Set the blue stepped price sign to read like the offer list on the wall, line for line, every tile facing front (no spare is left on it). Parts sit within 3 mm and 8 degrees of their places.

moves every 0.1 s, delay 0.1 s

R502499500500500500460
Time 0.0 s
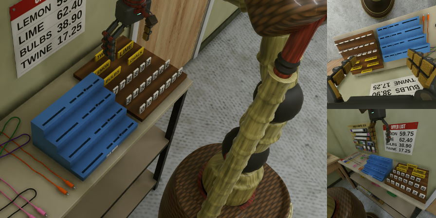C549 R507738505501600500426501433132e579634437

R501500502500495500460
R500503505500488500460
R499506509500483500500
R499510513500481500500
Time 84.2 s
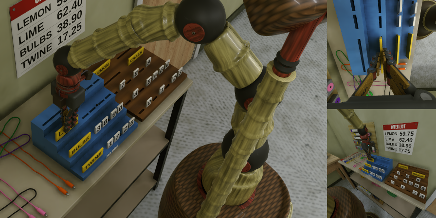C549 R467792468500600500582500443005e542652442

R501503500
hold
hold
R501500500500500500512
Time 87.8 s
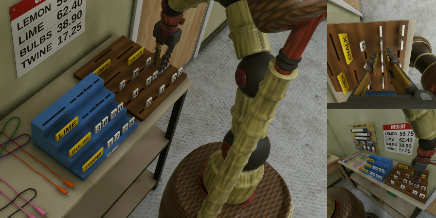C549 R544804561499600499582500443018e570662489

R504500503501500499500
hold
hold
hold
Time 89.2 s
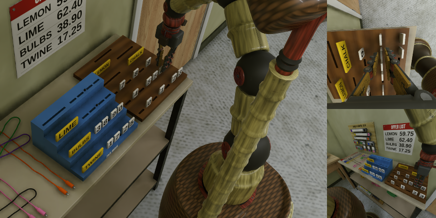C549 R546810563500600499582500443018e570666493

R500501499
hold
hold
hold
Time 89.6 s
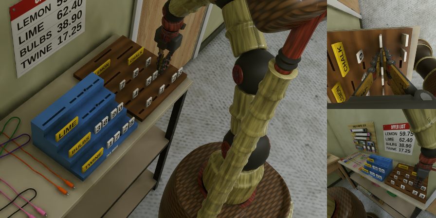C549 R546813564500600500582500443006e569667494

hold
R500497499
R500489498
R499478498
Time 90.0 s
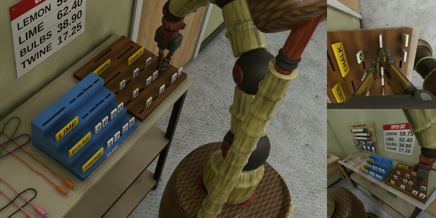C549 R546813564500600499582500443005e569667494

R497469496
R494465493
R489465486
R482467479
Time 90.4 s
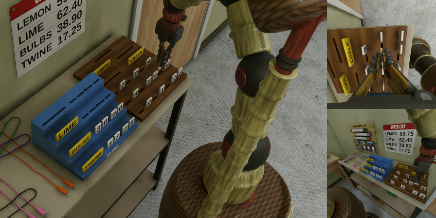C549 R544800562500600500582500443005e570661488

R475472471
R470476464
R466481459
R464484457
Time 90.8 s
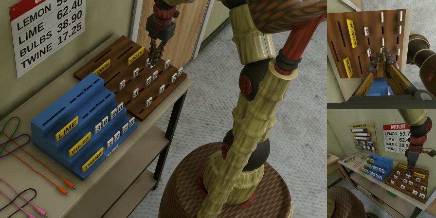C549 R533789550501600501582500443005e568654477

R463489455
R463491455
R463494455
R463496455
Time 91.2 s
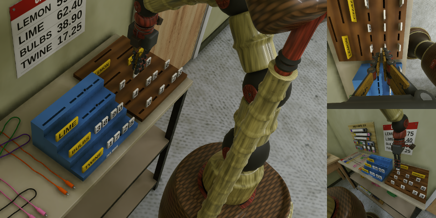C549 R518785531501600501582500443005e565649466

R463498454
R463499455
R463500455
R464502455
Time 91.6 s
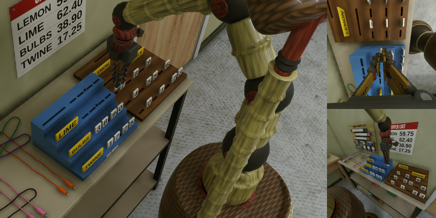C549 R502785512501600501582500443005e560647457

R465504457
R466505459
R470505464
R475505469
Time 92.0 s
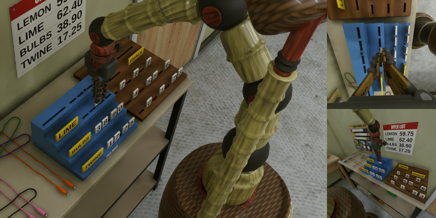C549 R487787495501600501582500443005e554648451

R482505477
R489503485
R495501493
hold
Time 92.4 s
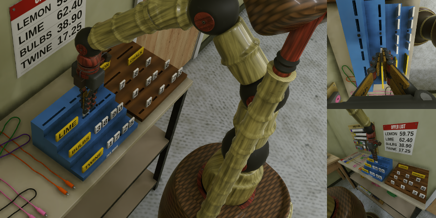C549 R480789486501600500582500443005e549649448

hold
hold
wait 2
R503498501
hold
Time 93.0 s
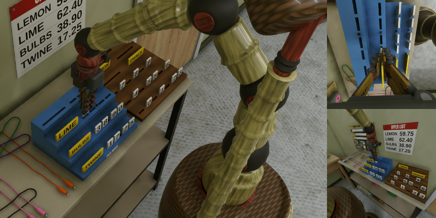C549 R479789486500600500582500443005e549649448

hold
hold
hold
R501502500
R502506500
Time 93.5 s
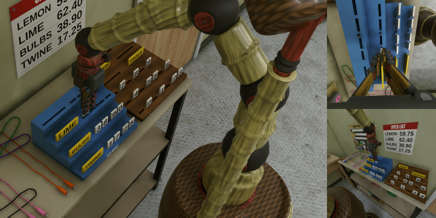C549 R480789486500600500582500443005e549649448

R502510500
R501511500501500501500
R501508499
R502504499
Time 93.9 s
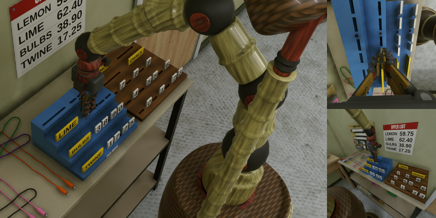C549 R480794486500600501582500443005e547651449

R502500500
hold
hold
R502499500500500500512
hold
